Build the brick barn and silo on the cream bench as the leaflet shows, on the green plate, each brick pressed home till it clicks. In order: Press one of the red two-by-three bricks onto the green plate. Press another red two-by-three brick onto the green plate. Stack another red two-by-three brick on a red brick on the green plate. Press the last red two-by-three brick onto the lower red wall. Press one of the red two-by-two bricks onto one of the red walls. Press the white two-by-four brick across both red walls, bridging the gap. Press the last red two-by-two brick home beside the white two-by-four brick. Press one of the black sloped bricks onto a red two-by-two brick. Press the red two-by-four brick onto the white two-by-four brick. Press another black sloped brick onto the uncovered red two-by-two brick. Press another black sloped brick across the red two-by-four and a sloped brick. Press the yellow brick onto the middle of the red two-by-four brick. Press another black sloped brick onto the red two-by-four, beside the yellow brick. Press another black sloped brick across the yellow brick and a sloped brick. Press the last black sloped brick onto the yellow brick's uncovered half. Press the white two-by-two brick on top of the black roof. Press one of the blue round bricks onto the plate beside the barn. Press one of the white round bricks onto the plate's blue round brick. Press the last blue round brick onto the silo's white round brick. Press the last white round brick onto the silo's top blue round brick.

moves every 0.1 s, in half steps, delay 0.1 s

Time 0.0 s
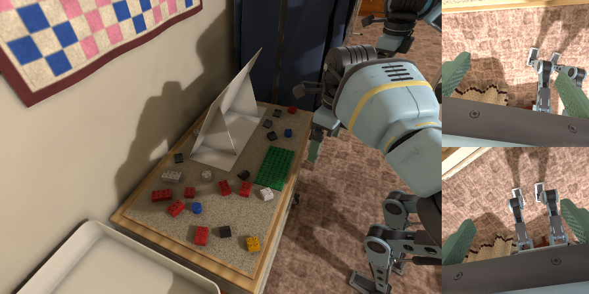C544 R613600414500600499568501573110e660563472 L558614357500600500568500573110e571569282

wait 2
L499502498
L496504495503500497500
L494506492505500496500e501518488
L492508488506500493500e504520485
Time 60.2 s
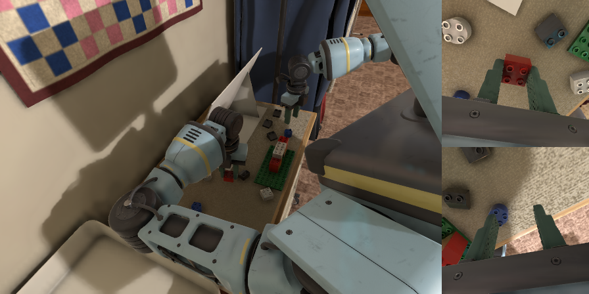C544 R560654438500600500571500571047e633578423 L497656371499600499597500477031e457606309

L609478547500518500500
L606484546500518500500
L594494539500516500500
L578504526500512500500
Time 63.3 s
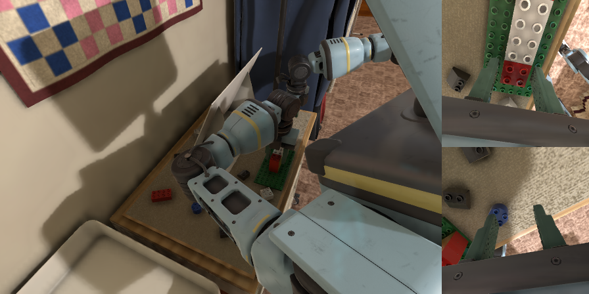C544 R560654438500600500571500571047e633578423 L537655386499600500590501456043e480607335

R453504473500518500500 L473454479
R435512463500532500500 L452450462500502500504e450464468
R430516461500540500500 L424462449500508500500e431466444
R439516466500542500500 L400480444500512500500e423480423
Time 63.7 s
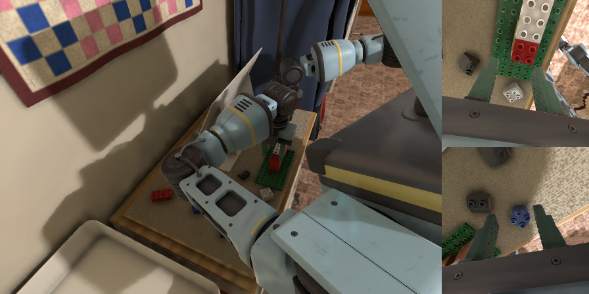C544 R551655433500600500579500561047e624579422 L531646382499600500590501456047e474602331

R458516475500530500500 L388500447499516498500e427496410
R477512484501518502500 L384512456499520498500e436498408
R490506493 L381520466500524500500
L380524473500528500500
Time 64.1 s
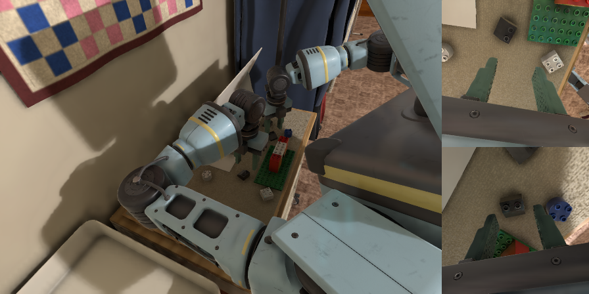C544 R541658428500600500591500541047e615580421 L508645372500600500584500446047e458599313

L378526478500534500500
L378526483501538502500
L380528486501542502500
L378528487500546500500e485494452
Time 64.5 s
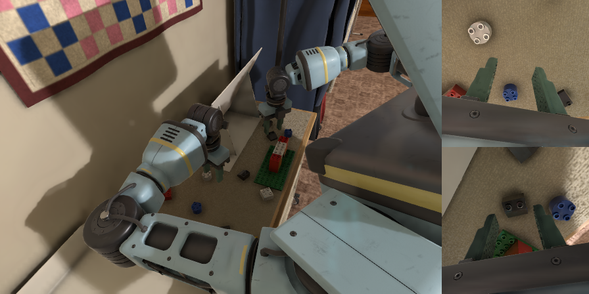C544 R541659428500600500591500541047e614581421 L485649367500600500571500430047e450599296

L378526487500550500500e488490464
L381524488501552502500e491492471
L396522488501550502500
L414518489501544502500
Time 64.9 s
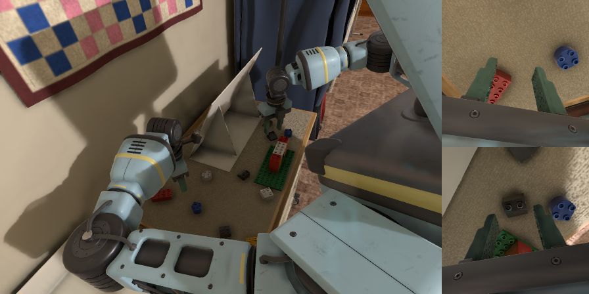C544 R541659428500600500591500541047e614581421 L459655365501600500543499410047e448598288

L441512491500532500500
L464506494500520500500
L483502497
hold
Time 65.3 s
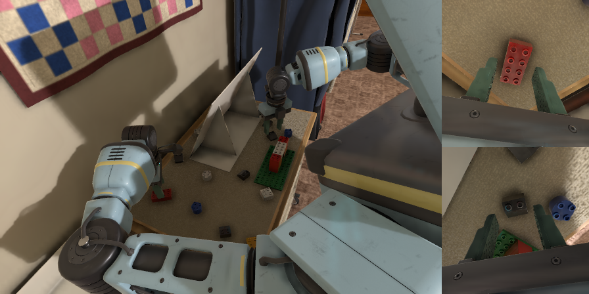C544 R540659428500600500591500541047e614581421 L442658363501600499516499401047e447598286

hold
hold
hold
R500510500 L500510500501502502500
R500522500498498501500 L500522500
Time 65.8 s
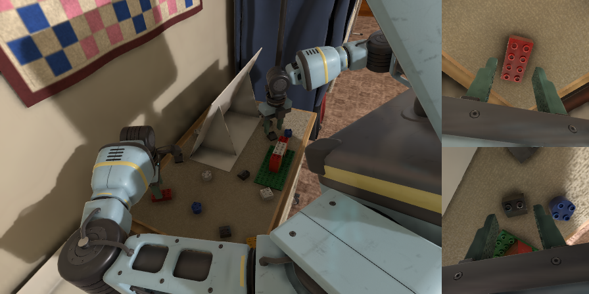C544 R541659428500600500591500541047e614581421 L441658362500600500514500401047e447598286

R500530500 L500532500
R500532500e493512499 L501532502
R500524500 L500526500
R500512500 L500514500
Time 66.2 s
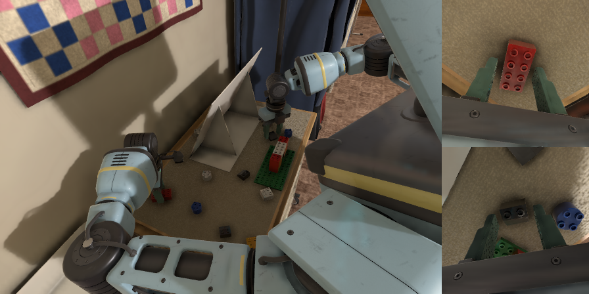C544 R541664427499600499591501541047e614584421 L441664362499600500513500401047e448601286

R500506500
hold
R500500500
R500500500500500500460 L500500500500500500460
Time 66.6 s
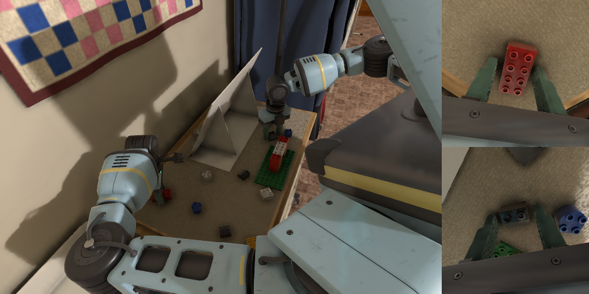C544 R540666427499600499591501541047e613584420 L441666362499600500513500401047e448601286

R500500500500500500460 L500502500500500500460
R500500500500500500460 L500502500500500500463
hold
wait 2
R501484497500486500500
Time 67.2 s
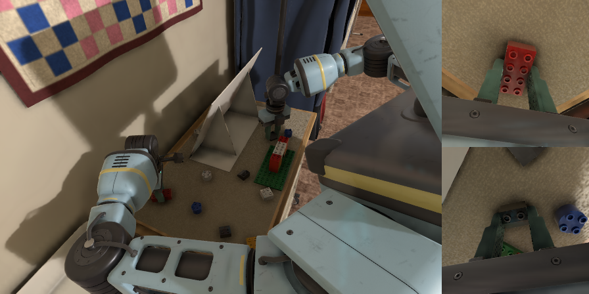C544 R540666427499600499591501541031e613584420 L441666363499600500513500401031e448601286

R499466494500470500500
R497446488500444500500
R495436480499422498500e502466499
R493438475499408498500e501464497
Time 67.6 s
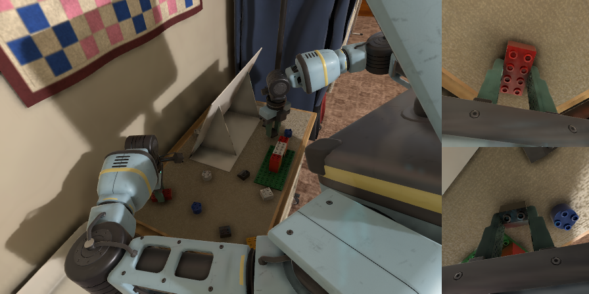C544 R540661427499600499583501555031e614581421 L441666363499600500513500401031e448601286

R491448471499404498500e497476497
R491460471500402500500e495486498
R494470468500402500500e499486498
R496476467500402500500e499488498
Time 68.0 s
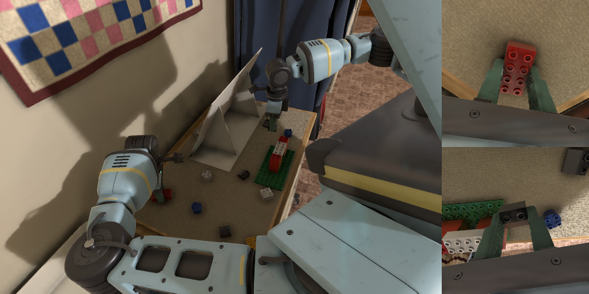C544 R539648420500600499521501598031e614576420 L441666363499600500513500401031e448601286

R500484467500402500500e497494499
R507494466500402500500e503500501
R516502467500404500500e512500503
R525510469500414500500
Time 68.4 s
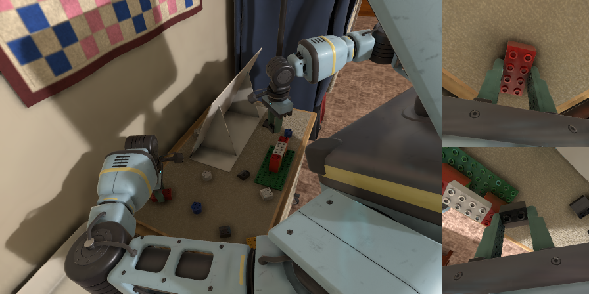C544 R539644413500600500451500587031e615574420 L441666363499600500513500401031e448601286

R531512475500426500500
R529514482499448498500
R525512491499470498500
R515506495500486500500
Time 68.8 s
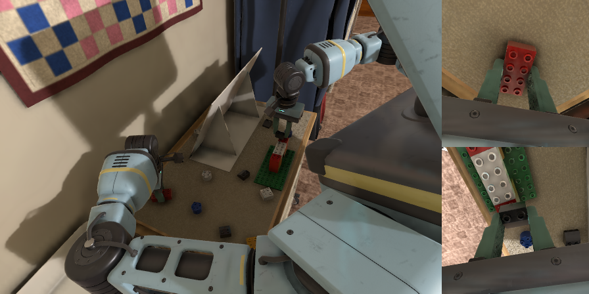C544 R545647407500600500413500549031e619576421 L441666363499600500513500401031e448601286

hold
hold
hold
hold
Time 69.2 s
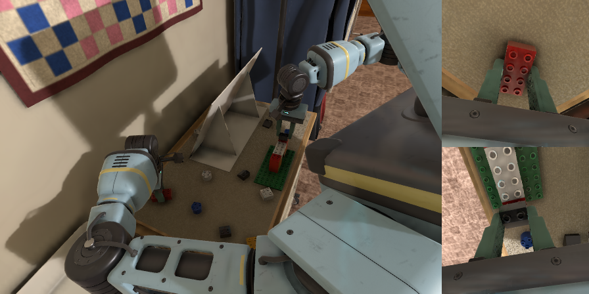C544 R547647407500600500410500544031e621576422 L441666363499600500513500401031e448601286

R498508501
R496516500498498501500
R500512500
R503504503
R502504504
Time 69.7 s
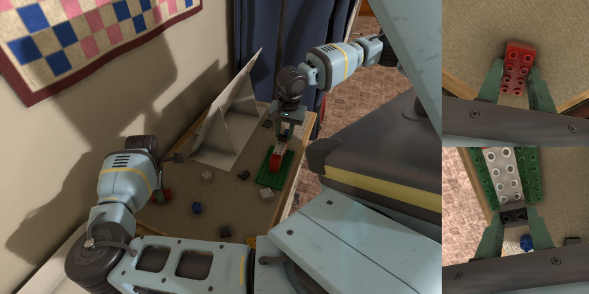C544 R546649407499600499410500543031e621577422 L441666362499600500513500401031e448601286

R497506503
R496514502
R498522501
R500526500
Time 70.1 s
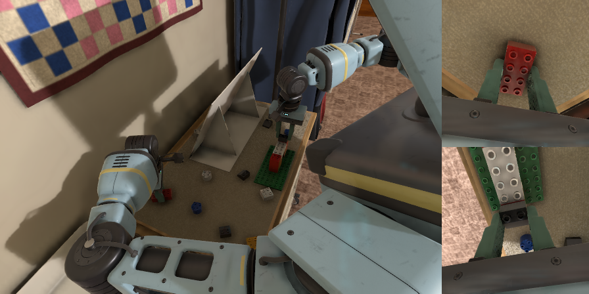C544 R546649407500600499410500543031e621578422 L441666362499600500513500401031e448601286

R500530500
hold
hold
hold
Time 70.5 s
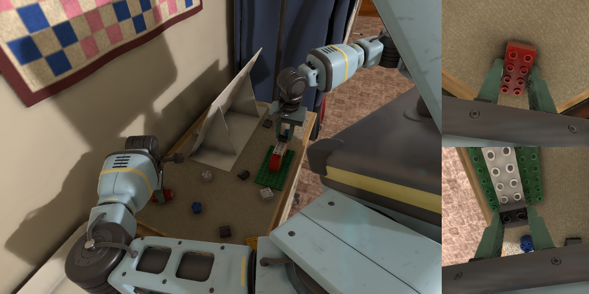C544 R546650407499600499410499543031e621578422 L441666362499600500513500401031e448601286

R500516500e493500499
R500504500500500500512
R500502500
R498500501
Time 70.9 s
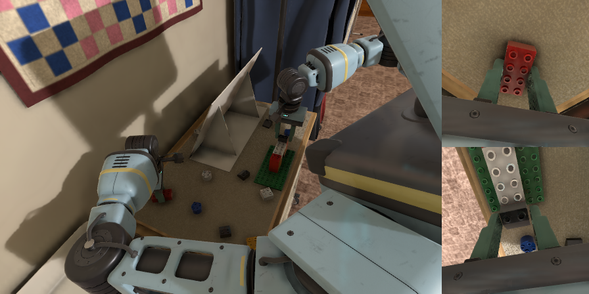C544 R547650407499600499410500543037e621577422 L441666362500600500513500401031e448601286

hold
hold
hold
R499482503 L516494502500498500500
R500466509 L536484501500494500500
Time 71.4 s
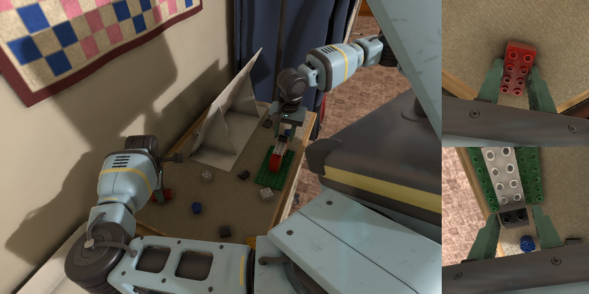C544 R546650407499600499410500543043e621577422 L441666362500600500514500401031e448601286

R502460530500502500500 L567472507500486500500
R504470553499506498504 L594466510500478500500e500490511
R505496583499510498500 L613462517500474500500e503488527
R501522605500514500500 L619462521499472498500
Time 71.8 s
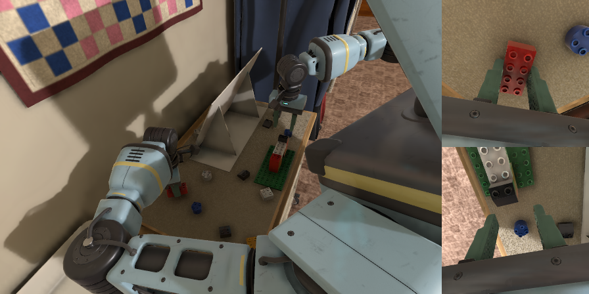C544 R547643415500600499411500546047e623575422 L458660364499600501526501403031e448600287

R492546613500516500500 L620466523497470499500
R479554608502518499500e463532495 L622466526497470499500
R468554589502514499500e445532490 L621468529499468498500
R463544569503510501500e440532488 L620470532500466500500
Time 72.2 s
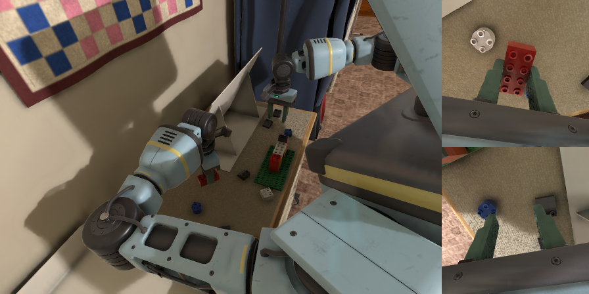C544 R544652439500600499417501556047e619580422 L484652369499600500546500411031e451600297

R470532546 L619474536500466500500
R479520527 L619474541500466500500
R488510512 L619478545499464498500
L616482548499464498500e571496593
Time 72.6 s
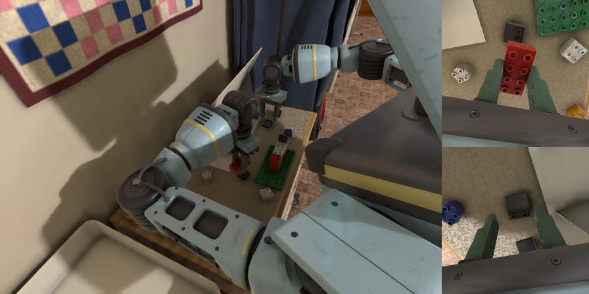C544 R539658447500600500419500558047e610586419 L509646376499600500567501425031e460600315

L612488555500462500500e577494588
L609496561500462500500e585496582
L591506560500466500500
L569512556500472500500
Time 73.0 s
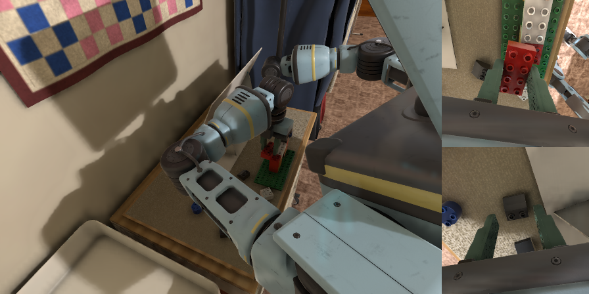C544 R539658448500600500419500558047e609586419 L533644388499600499584500446031e477600334

L541518543502482499500
L519516529502490499500
L506510513
hold
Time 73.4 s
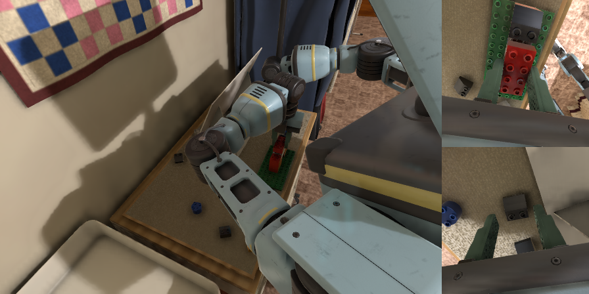C544 R539659448500600500419500558047e609586419 L541647396499600499590500457031e488601341

L500500500500500500500
hold
R500502500 L500500500
R500510500498502501500 L499506503
R498520501 L497512503502502499500
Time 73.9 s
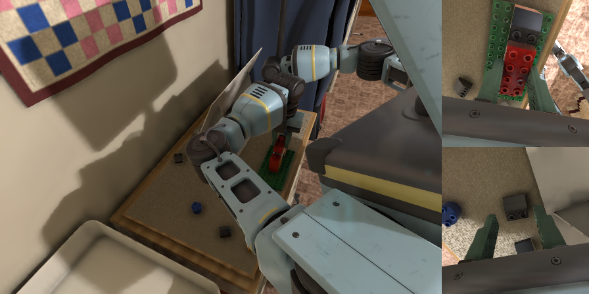C544 R539659448500600500419500558047e609586419 L541647396499600499590500457031e489601342

R498530501 L502510504
R498530501 L503504503
R500524500 L502504504
R500514500500500500460 L497504503
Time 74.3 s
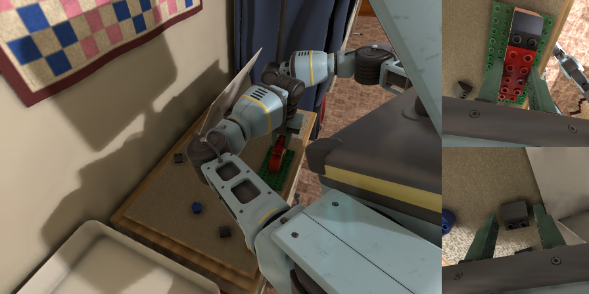C544 R539665448499600499419500559047e608590419 L541649397499600500590500457031e489602342

R500506500500500500460 L498512501
R500504500500500500460 L500522500
L500528500
R499502503 L500532500
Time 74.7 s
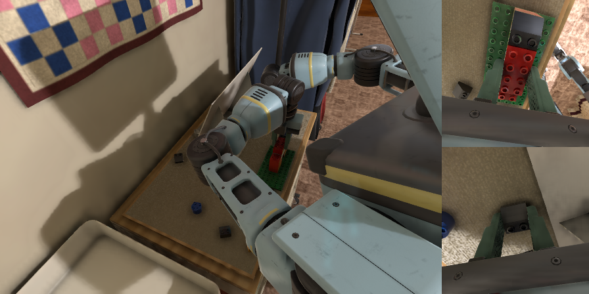C544 R539666447499600499419500559031e608591418 L541650397499600500590501456031e489602341

hold
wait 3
L500516500
L500504500500500500512
L500502500
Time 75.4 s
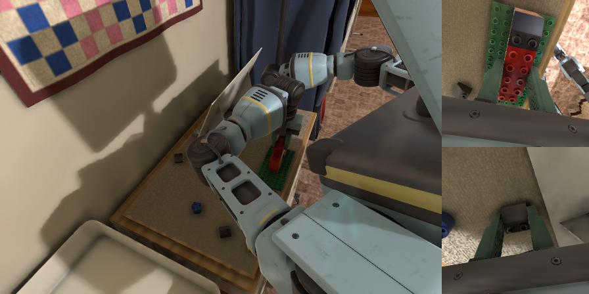C544 R539666447499600499419500559031e607591418 L542650397499600500590501456031e489602341

hold
R501502502 L498498501
hold
hold
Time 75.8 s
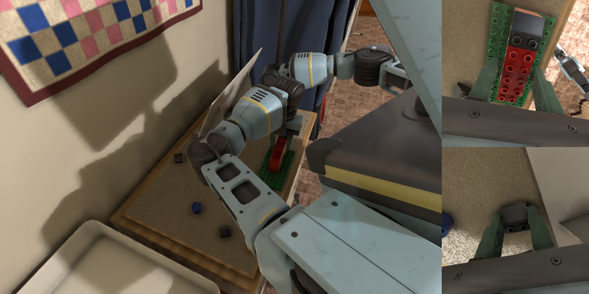C544 R538666448499600499419500559031e607591418 L541650397499600500590501456043e489602341

hold
R499494498 L497482499
R499486494 L491464495
R497470484500498500500 L472446482500496500500
R495458469500496500500 L448440467498492501496e449464475
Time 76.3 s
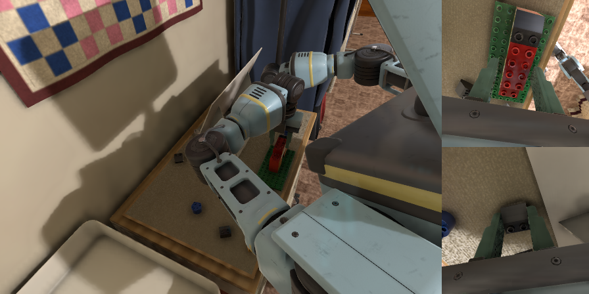C544 R538665447499600499419500559031e608590419 L541647397499600500590501456043e488601341

R490446449500496500500e511460506 L420448455500488500500e423450456
R488442429500494500500e511456504 L399466447500486500500e412462437
R486440412499494498500e507458501 L389484443499482498500e414486422
R487440398499494498500e504460498 L386498446497480499500
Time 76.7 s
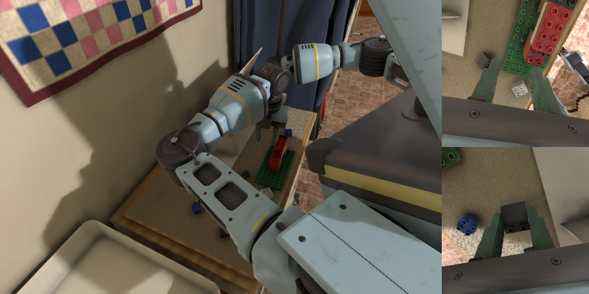C544 R537654437499600500417499556031e611582420 L525636388499600501593501464039e473593332

R489448389500494500500e497466497 L384510452498480501500
R490456386500492500500e489470494 L382516457500480500500
R491468388500492500500e481474491 L380524467500478500500
R493476391500494500500e478478490 L378528478500476500500
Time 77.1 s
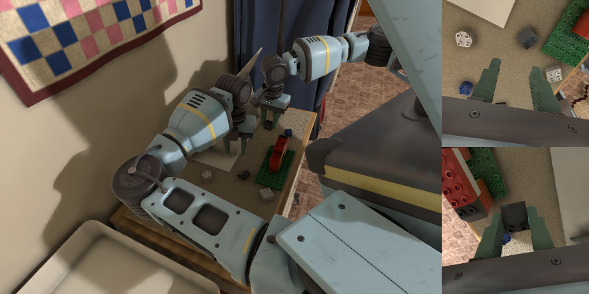C544 R534643417499600500415499553031e610575419 L503636379500600500597500476039e458593314

R498490402497494499500e475484489 L379534493498476501500
R503500415497492499500 L381538510498476501500
R504510432500492500500 L388538533500474500500
R507522447500494500500 L398544551500476500500
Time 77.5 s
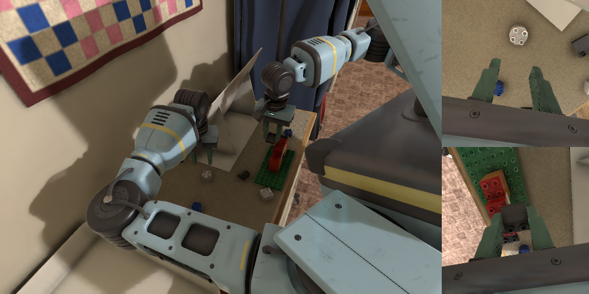C544 R533639393500600500412500548031e606570417 L474643376500600500600500496039e452595303

R507526466500494500500 L419540567501480502500
R508528483 L438534576501484502500
R506526495498498501500 L455530580501488502500
R504518498 L470528575501492502500
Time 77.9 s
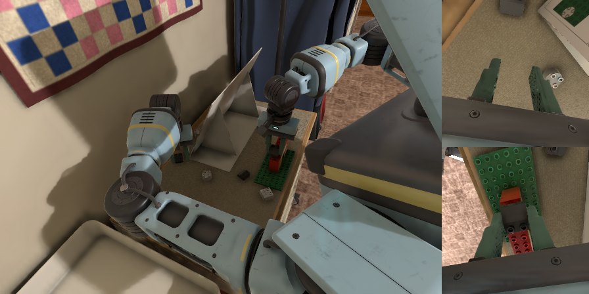C544 R535644384500600500410500544031e603573417 L455652389500600499599500512039e457598313

R502512499500498500500 L481526566503494501500
L491522548
L498518529501498502500
L502510514
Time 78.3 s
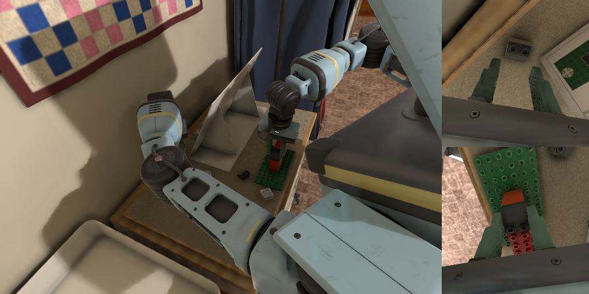C544 R535647384500600500410500543031e603575417 L450657401501600500599499517039e469598328

L501502506500500500500
L501500502
hold
R501502502 L500502500
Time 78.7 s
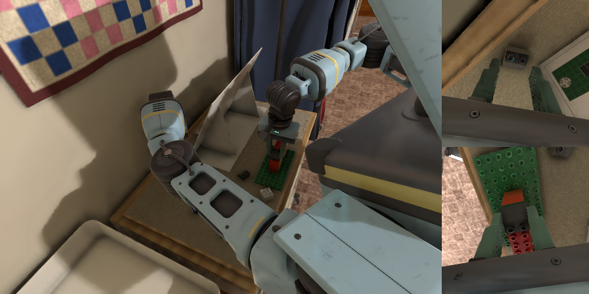C544 R535647384500600500410500543031e604575417 L450658404500600500599500517039e472598331

R502508504 L498510501501502502500
R504514505497500499500 L499520503501504502500
R506512504 L499530503
R506506504 L500530500
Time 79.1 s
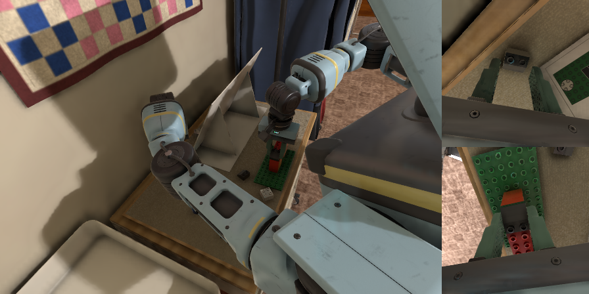C544 R535648384500600500410500543031e604576417 L450660404500600500599500516039e473599331

R503506503 L500522500
R499508503 L500512500500500500462
R498514501 L501506502
R500524500
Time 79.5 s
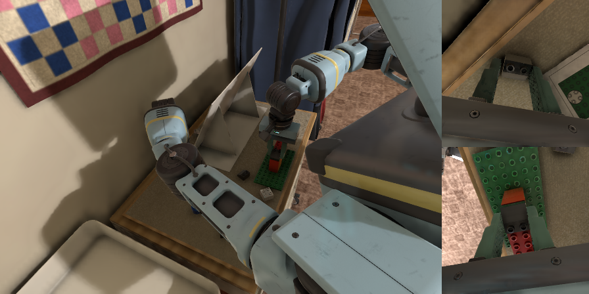C544 R536649385500600499410501543031e605576417 L450665404500600500599500515031e474601332

R500528500
R500530500e496510500
Re495506498
hold
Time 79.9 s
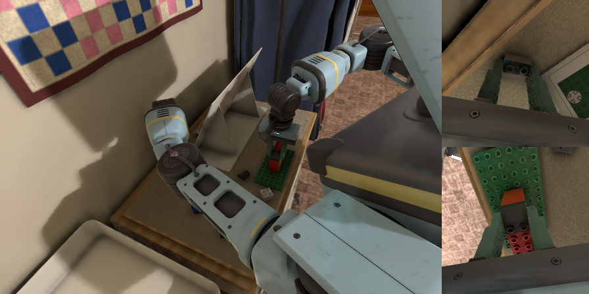C544 R536650385500600499410500543031e604576417 L450665404499600500599501515031e475601332

hold
hold
R500518500
R500506500500500500512
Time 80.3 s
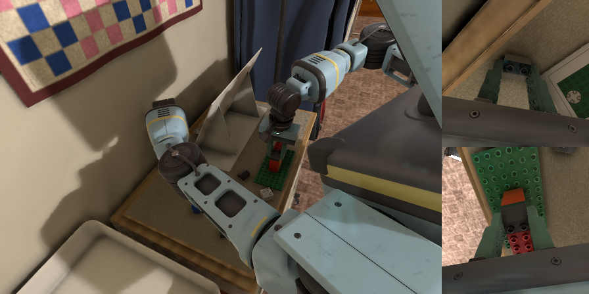C544 R536650385499600499410500543031e604576417 L450665404499600500599501515031e475601332

R500504500
hold
hold
hold
hold
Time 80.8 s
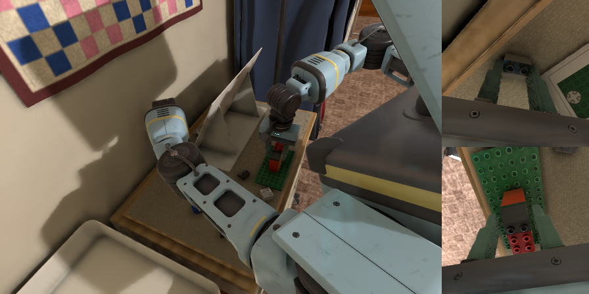C544 R536650385499600499410500543043e604576417 L450665404500600500599500515031e475601332

R499480503 L497496484
R503462507 L500486465500502500500
R511454519 L506474449500504500500
R520456530 L514468439500504500500
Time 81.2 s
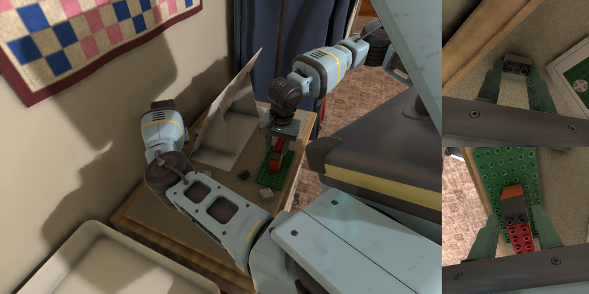C544 R536646386499600499410500543043e606574417 L450664401499600500599501515031e469601327

R524458539500500500504 L521468434500504500500
R535472559 L536462429499508498500e448490425
R550490581e570494514 L556452424499510498500e455486424
R559516596 L580446433497514499500e469484441
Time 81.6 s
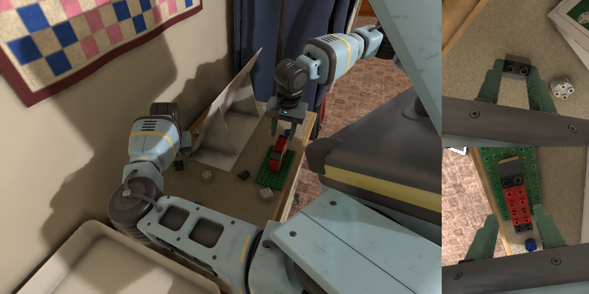C544 R543638397499600500410500543047e615570420 L456656385499600500600501509031e457601310

R558538603 L601444448497516499500e483484468
R548560597 L614448470497518499500
R536566580501500497500 L620456490497520499500
R522556554 L626462507499522498500
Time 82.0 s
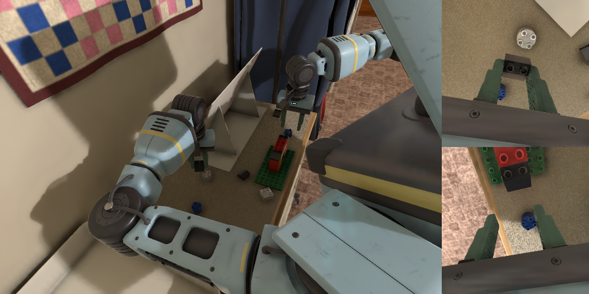C544 R554645415499600499410500543047e630575422 L474646375499600500600501499031e452598302

R511542528 L629470519499522498500
R503524512 L629478527499522498500e545494581
R500510504 L626484535497522499500e554490585
L624494541499524498500e563494586
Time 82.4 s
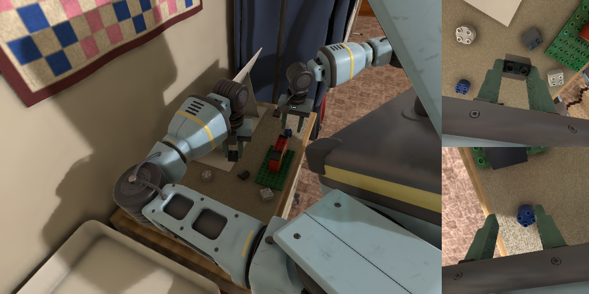C544 R557654423500600500410500543047e632580423 L505639379499600499598500481031e459597315

L623502543499524498500
L613510541500524500500
L598516537500522500500
L573518526502518499500
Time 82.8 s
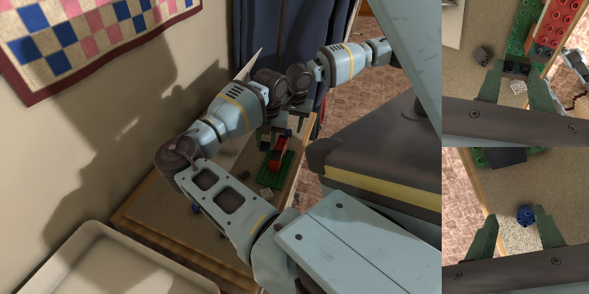C544 R557654423500600500410500543047e631580423 L530640387499600498593500464031e474596333

L546516514502512499500
R499500498 L522510505
L507504501500502500500
hold
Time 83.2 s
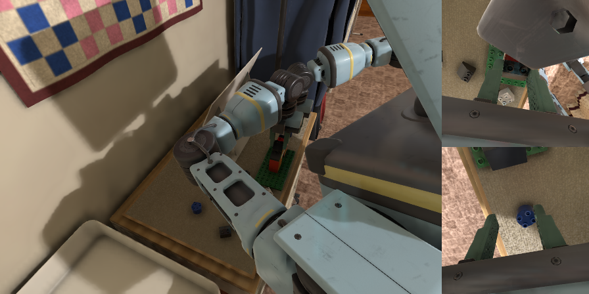C544 R557654423500600500410500543047e631580423 L539643390499600499591500458031e483598339

hold
L496506500502502499500
L495512498502504499500
L499510498
L504504500
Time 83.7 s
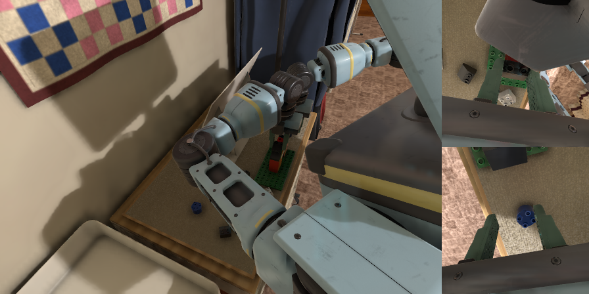C544 R557654423500600500410500543047e632580423 L538644390500600500590500456031e482599338

L501504502500500500500
L497506503
L496514502
L498522501
